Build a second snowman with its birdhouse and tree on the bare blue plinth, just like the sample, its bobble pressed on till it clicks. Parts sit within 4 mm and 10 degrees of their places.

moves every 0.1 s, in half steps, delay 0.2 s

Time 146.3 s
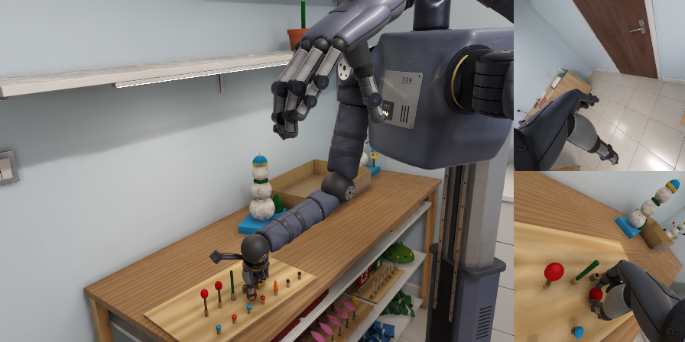C518 R488675512500600500494500600011t516527624i516564625m506543572r490540564l479539558e553605532 L520522366500600500595500532096t515512623i521394624m504394625r487393622l472396602e602521346

R501468502t500506498i500494498m500500497r500500497l500500498
R501438504500498500500t500504499i500495499m500500497r500500497l500500498
R503420520500494500500t500503499i500497499r500501498
R504412538500490500500t500502500i500498500m500501499r500502500e511500555
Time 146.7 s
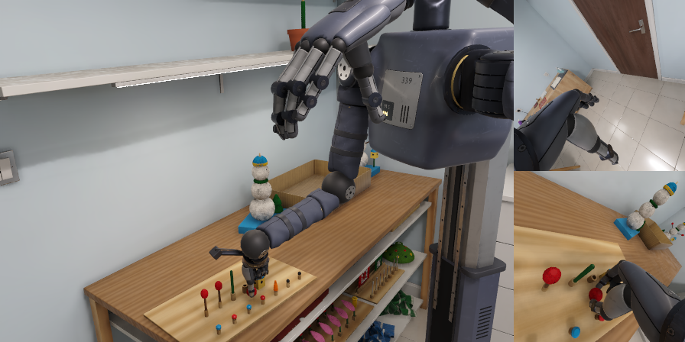C518 R488670513500600500494500600012t515527624i515564625m506543568r490540560l479540555e553605533 L520522366500600500595500532096t515512623i521394624m504394625r487393622l472396602e602521346

R505414557500484500500m500501501r500501501l500500501
R504420567500480500500t500501500i500499500m500500502r500500502l500500502
R506424573499480498500m500500503r500500503
R506424573499482498500m500500503l501500502
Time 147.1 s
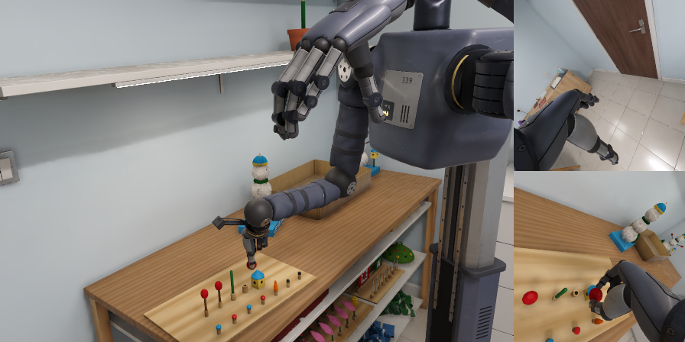C518 R489652522499600500484500599013t515527624i515565626m506544567r490541560l479540555e556605543 L520522366500600500595500532096t515512623i521394624m504394625r487393622l472396602e602521346

R506426575502482499500m500500503r500500502
R505430578502482499500t500501500l500500502
R506436583500482500500
R507440585500482500500m500500501r500500501
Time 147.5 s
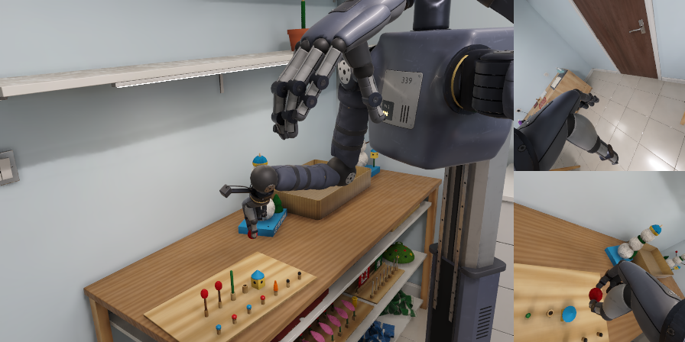C518 R490635538500600500471500596013t515526624i515565626m507543571r490541563l479540557e560602560 L520522366500600500595500532096t515512623i521394624m504394625r487393622l472396602e602521346

R507442587500482500500t500501500
R506446590500484500500
R507448592502484499500
R509448591502484499500m500500501e540444570
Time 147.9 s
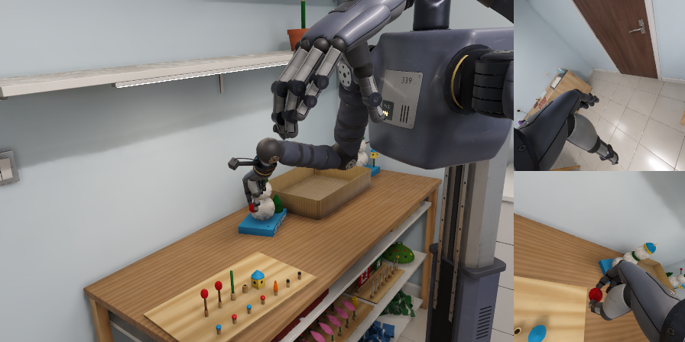C518 R491623556500600499458501591013t515526625i515565626m507543572r490541564l478540558e565594577 L520522366500600500595500532096t515512623i521394624m504394625r487393622l472396602e602521346

R509450591502484499500e547444564
R507450592501484502500i500499500e549446551
R507450592501484502500
R507448592500484500500
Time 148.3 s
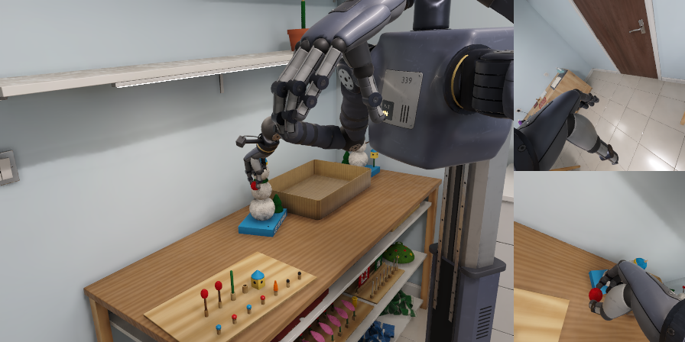C518 R493612576500600500447500585013t515526625i515565626m507543573r490541564l478540558e574583592 L520522366500600500595500532096t515512623i521394624m504394625r487393622l472396602e602521346

R509448591502484499500i500499499r500499501
R509450593502484499500
R509452593500484500500
R507452593501484502500e528472511
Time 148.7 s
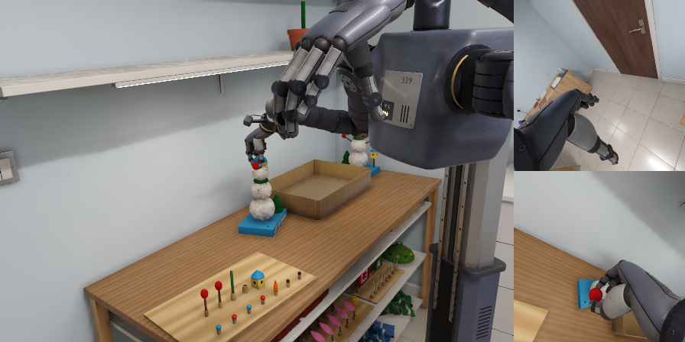C518 R494600595500600500437500578013t515526625i515565625m507543573r491540565l478540558e584574598 L520522366500600500595500532096t515512623i521394624m504394625r487393622l472396602e602521346

R508460597501484502500i500498500e524474510
R507474600502484499500t501503499m500500499r500501499e519478509
R507494602502484499500i501497499m500500498l500500499e514484505
R507510602501482502500i500497499r499500498e511488503
